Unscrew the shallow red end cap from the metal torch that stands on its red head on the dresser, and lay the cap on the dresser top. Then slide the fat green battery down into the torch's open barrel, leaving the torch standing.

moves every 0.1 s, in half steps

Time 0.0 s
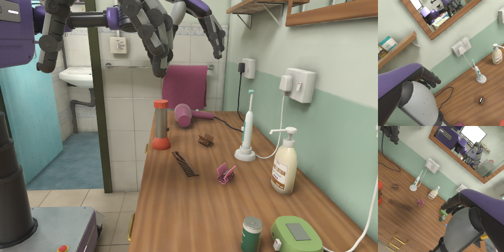C520 R462513367500600500600500508168t526482716i537682718m507683719r478684713l451681680e362508287 L505512489500600500400500492168t526519716i537318718m507317719r478316713l451319680e421474594

R496500500 L496498502
hold
Li502500500m501500500r500518502l500504502
Li503500500m502500500r501572489l503539511
Li504500500m503500500r503602448l510593492
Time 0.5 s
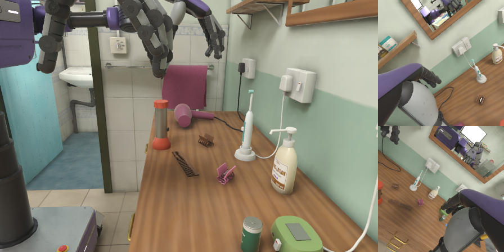C520 R462513367500600500600500508168t526482716i537682718m507683719r478684713l451681680e362508287 L504513490500600500400500492168t526519716i539318718m509317719r478372708l453349690e421475594

Lm503500500r504583408l513603443
Lr504536428l508562421
Ll502514441
Lr500500495l500499479
Lr500500496l501500496
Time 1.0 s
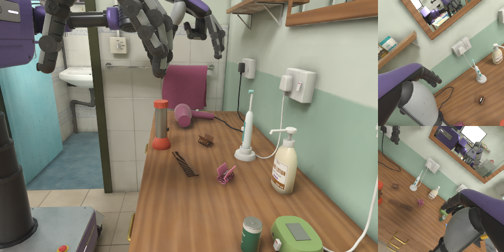C520 R462513367500600500600500508168t526482716i537682718m507683719r478684713l451681680e362508287 L504512490500600500400500492168t526519716i541318718m511317719r483431623l463433609e421474594

L498498500r500500496l501500497
Ri502500500m501500500r500482502l500496502 Lr500500496
Ri503500500m502500500r501428488l503461511 Lr500500497
Ri504500500m503500500r503398448l510407492 Lr500499497l500499498
Rm503500500r504418408l513397443
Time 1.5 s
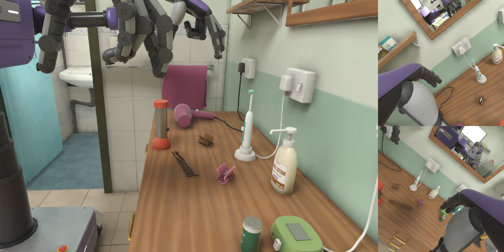C520 R462513367499600500600501508168t526481716i541682718m510683719r480586676l458603682e362508287 L505512490500600500400500492168t526519716i541318718m511317719r483431617l463432605e421474594

Rr503466423l508438421 Lr500499498l500499499
Rr501495462l502486441 Lr500499499
R498498500l500501479
Rt500501500i500498501m500499500r501500497l501502491 Lt500499500i500502501m500501500
R498498504500502500500t500509502i500488501m500491500 L494502500t500491502i500512501m500509500
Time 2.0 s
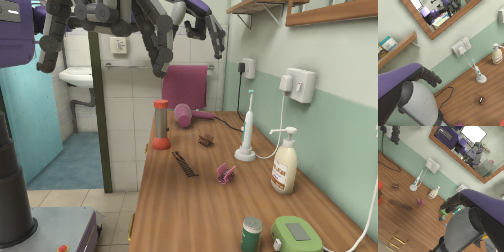C520 R462513367500600500600500507168t526482716i541681719m511682719r483570616l463567606e362508287 L504513490500600500400500492168t526519716i541319719m511318719r483430616l463432604e421474594

R499500512500504500500t500514502i500486501m500488500 L488506499498498498500t500486502i500514501m500512500
R502502526500508500500t500513501i500489500m500488500e547512525 L480514497494496498500t500487501i500511500m500512500
R504504540500512500500t500508500i500490499m500488500e556500529 L474524496492494498500t500492500i500510499m500512500
R509504557500516498500i500489500m500488500e568492536 L464534496490492497500i500511500m500512500
R512506571500520498500i500489500m500488500e581484545 L454544495488490497500i500511500m500512500
